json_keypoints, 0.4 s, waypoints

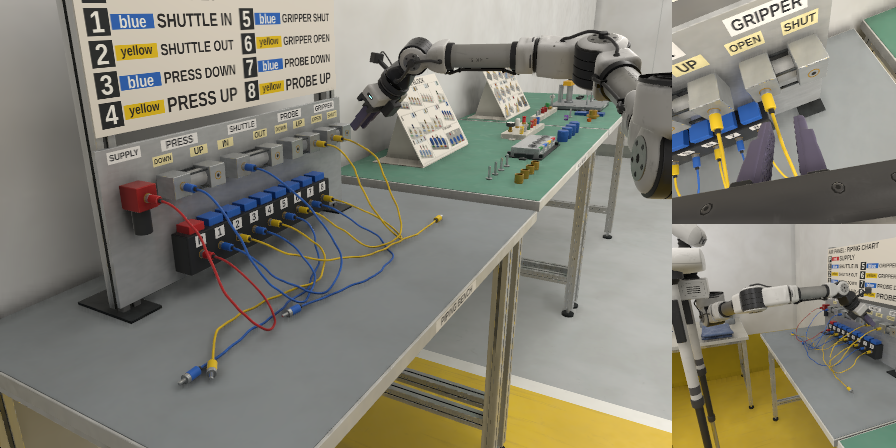R 916 -324 254, 70 -12 -70, -17 -99 0, 22. Base. Camera 231 880 488, 50 -80 -33, -85 -53 -3
{"arm": {"points": [831.8, -309.2, 338.4, 919.2, -303.2, 253.8, 912.2, -344.1, 253.8]}, "base": [0.0, 0.0, 0.000]}

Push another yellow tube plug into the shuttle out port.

{"arm": {"points": [774.4, -304.8, 283.4, 855.2, -337.9, 198.5, 830.7, -371.4, 198.3]}}
